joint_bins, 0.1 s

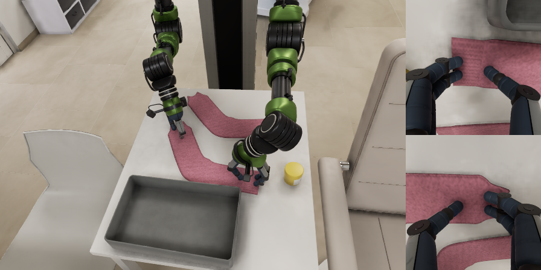R joints -10 -2 111 15 -71 157, 496 -120 18, 0 0 -100, -84 -54 0, 30, tips 0 -24 145, 12 23 146, -12 23 146. L joints -2 36 56 40 -95 88, 669 130 18, 0 0 -100, -12 -99 0, 31, tips 0 24 145, 12 -24 146, -12 -23 146. Torso joints 604. Base. Camera 1142 146 765, -63 -18 -75, -15 98 -11

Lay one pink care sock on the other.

128 128 128 128 128 128 63 128 128 128 128 128 128 128 128 128 128 128 127 128 128 128 66 128 128 128 128 128 128 128 128 128 128 128 128 128
